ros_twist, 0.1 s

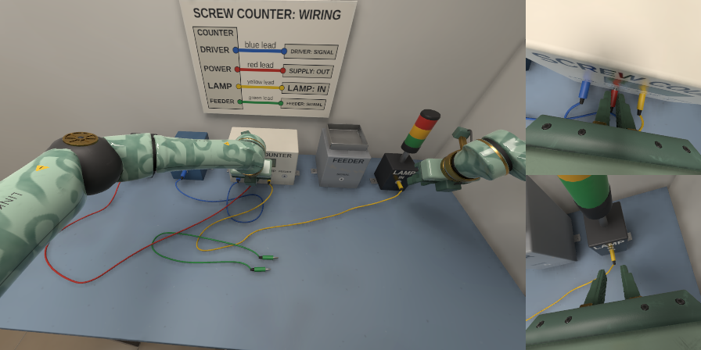R 582 -399 118, 49 0 -87, 0 -100 -1, 26. L 625 66 54, 48 1 -88, 0 -100 -2, 11. Base. Head 4 46. Camera 151 5 558, 69 4 -72, 6 -100 0

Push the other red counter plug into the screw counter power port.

right_twist: {linear: {x: 0.000, y: 0.000, z: 0.000}, angular: {x: 0.00, y: 0.00, z: 0.00}}
right_gripper: {position: 0.026}
left_twist: {linear: {x: 0.012, y: -0.001, z: -0.006}, angular: {x: 0.00, y: 0.04, z: 0.00}}
left_gripper: {position: 0.000}
cmd_vel: {linear: {x: 0.000, y: 0.000}, angular: {z: 0.00}}
head: {pan: 0.00, tilt: 0.00}
